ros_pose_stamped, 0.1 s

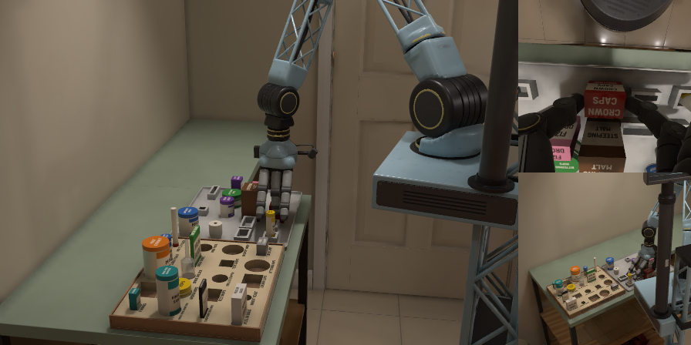R 476 14 58, -1 0 -100, -25 97 0, 53, tips 0 -39 176, 30 125 157, 0 37 178, -30 125 157. Camera -118 1474 717, 38 -86 -34, -91 -40 -1
pose: {position: {x: 0.4761, y: 0.0143, z: 0.0581}, orientation: {x: 0.126, y: -0.992, z: 0.001, w: 0.003}}
gripper: {position: 0.0534}
thumb: {thumb_x: 0.0000, thumb_y: -0.0395, thumb_z: 0.1760}
index: {index_x: 0.0303, index_y: 0.1245, index_z: 0.1571}
middle: {middle_x: 0.0000, middle_y: 0.0372, middle_z: 0.1782}
ring: {ring_x: -0.0303, ring_y: 0.1245, ring_z: 0.1569}

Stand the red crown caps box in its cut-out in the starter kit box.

pose: {position: {x: 0.4762, y: 0.0143, z: 0.0610}, orientation: {x: 0.126, y: -0.992, z: 0.001, w: 0.003}}
gripper: {position: 0.0361}
thumb: {thumb_x: 0.0000, thumb_y: -0.0313, thumb_z: 0.1740}
index: {index_x: 0.0303, index_y: 0.1172, index_z: 0.1634}
middle: {middle_x: 0.0000, middle_y: 0.0242, middle_z: 0.1752}
ring: {ring_x: -0.0303, ring_y: 0.1172, ring_z: 0.1632}
